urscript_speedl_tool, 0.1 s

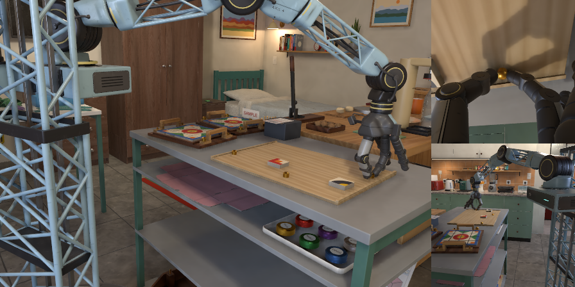R 478 341 1012, 1 100 0, 87 0 50, 13, tips 0 -21 175, 30 112 166, 0 16 178, -30 113 166. Camera 373, 1 26 97, 100 -3 0

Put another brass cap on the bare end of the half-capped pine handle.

speedl(in_tool([0.000, 0.000, 0.000, 0.00, 0.00, 0.00]), a=5)
rq_move(255)
set_thumb([0.000, 0.000, 0.000])
set_index([0.000, -0.032, 0.017])
set_middle([0.000, 0.000, 0.000])
set_ring([0.000, -0.010, 0.007])
